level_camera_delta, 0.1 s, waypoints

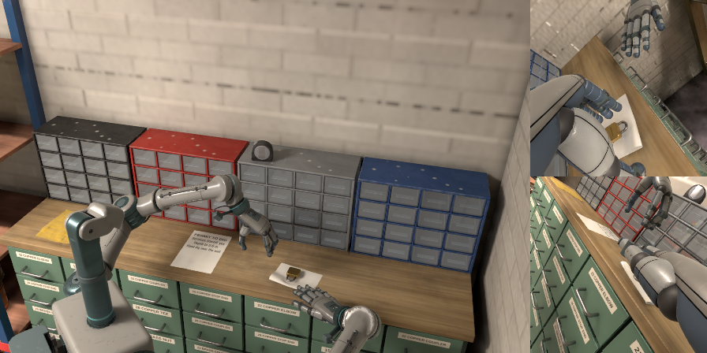R 133 1108 1069, -28 92 28, -44 -38 81, 26, tips 55 104 75, 27 140 92, 4 150 97, -18 142 92, -40 120 82. L -22 1009 1277, -1 100 0, -95 -1 32, 69, tips 15 -5 122, 21 -90 123, 4 -90 123, -13 -90 119, -28 -91 104. Camera 2152, 0 51 86, 100 0 0

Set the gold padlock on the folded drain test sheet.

done
